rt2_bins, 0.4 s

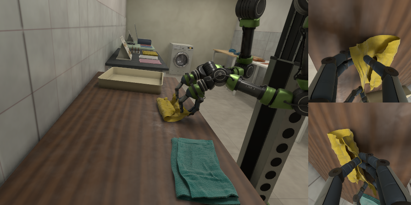R 435 -67 884, 41 13 -90, -91 5 -41, 0, tips 0 -5 147, 12 5 148, -12 4 147. L 419 64 864, 26 -12 -96, 97 5 26, 17, tips 0 17 145, 12 -17 147, -12 -17 147. Base. Camera 658 933 1249, -8 -92 -37, -99 4 10

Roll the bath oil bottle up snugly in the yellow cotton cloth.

0 128 128 128 128 128 128 255 128 128 128 128 128 128 128 128 128 127 125 130 128 109 131 251 128 123 128 128 133 128 128 133 128 128 128 128
